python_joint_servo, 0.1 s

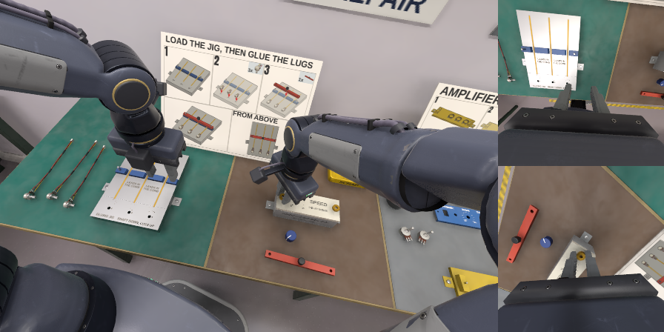R joints -7 39 8 101 -33 50 76, 465 -127 71, 0 -1 -100, 62 78 -1, 16. L joints -43 16 -22 118 -16 55 44, 351 122 163, 0 0 -100, 22 -98 0, 37. Torso joints 536. Base. Camera 178 -111 575, 54 16 -83, 40 -91 8
right.servo_j([-0.123, 0.674, 0.139, 1.765, -0.583, 0.880, 1.324])
right.gripper.move(0.016)
left.servo_j([-0.748, 0.277, -0.390, 2.064, -0.273, 0.963, 0.759])
left.gripper.move(0.037)
torso.move(0.536)
base.move(0.000, 0.000, 0.000)

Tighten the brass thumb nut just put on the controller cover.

right.servo_j([-0.204, 0.668, 0.026, 1.770, -0.496, 0.840, 1.710])
right.gripper.move(0.000)
